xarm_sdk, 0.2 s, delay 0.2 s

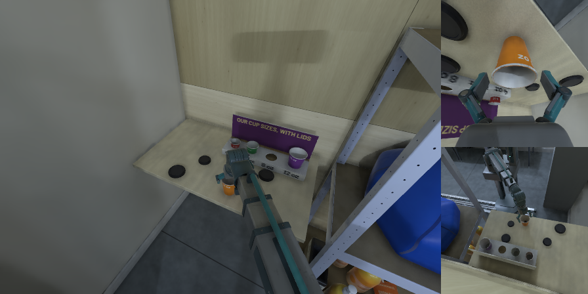R 573 433 84, 28 23 -93, -64 77 0, 96. Camera 31 208 783, 68 34 -65, 45 -89 0
arm.set_servo_cartesian([572.6, 433.4, 84.3, -179.8, 21.2, -140.1])
arm.set_gripper_position(850)

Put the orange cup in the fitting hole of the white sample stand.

arm.set_servo_cartesian([572.5, 433.3, 83.9, -179.8, 21.2, -140.1])
arm.set_gripper_position(593)
